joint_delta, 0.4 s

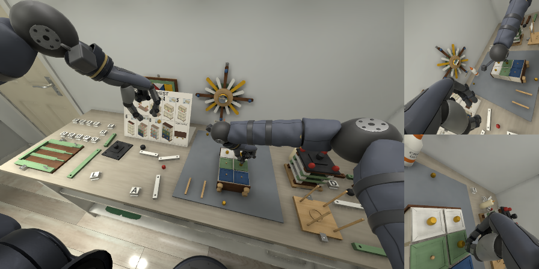R joints 95 9 -108 90 71 -106 118, 526 -73 106, -16 -22 -96, 73 -69 3, 0, tips 15 42 124, 17 53 126, 6 44 71, -10 41 63, -22 39 57. L joints 149 72 -117 121 112 -71 14, 422 250 364, 0 0 -100, -82 58 0, 23, tips 15 -27 124, 24 -66 126, 7 -66 125, -10 -40 66, -21 -40 59. Torso joints 701. Base. Head 13 42. Camera 133 19 580, 73 17 -66, 22 -98 0

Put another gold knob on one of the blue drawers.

R574509483666573514628515t500484500i498515500m500500502r500499502l500500502 L499498500497501500499499t500501500r500500500l500500500 B500500500
